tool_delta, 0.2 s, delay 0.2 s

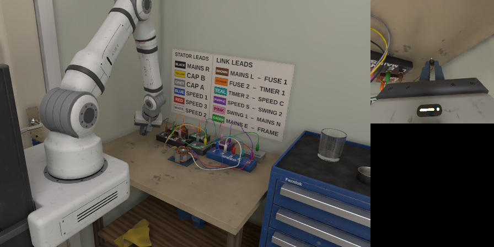R -168 530 1232, -28 83 48, -95 -18 -25, 11. Base. Camera 602, 1 36 93, 100 -3 0

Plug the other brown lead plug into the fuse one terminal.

R474489484491517470489 B500500500
